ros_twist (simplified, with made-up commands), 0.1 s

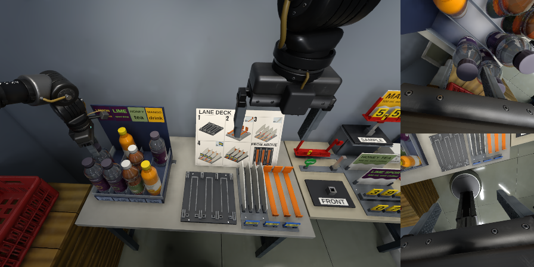R 370 -113 537, 0 0 -100, 0 -100 0, 110. L 571 450 199, 0 0 -100, -91 -42 0, 55. Camera 130 5 781, 68 3 -73, 5 -100 0

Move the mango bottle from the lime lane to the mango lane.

right_twist: {linear: {x: 0.000, y: 0.000, z: 0.000}, angular: {x: 0.00, y: 0.00, z: 0.00}}
right_gripper: {position: 0.110}
left_twist: {linear: {x: 0.010, y: -0.007, z: 0.099}, angular: {x: -0.08, y: -0.09, z: 0.35}}
left_gripper: {position: 0.055}
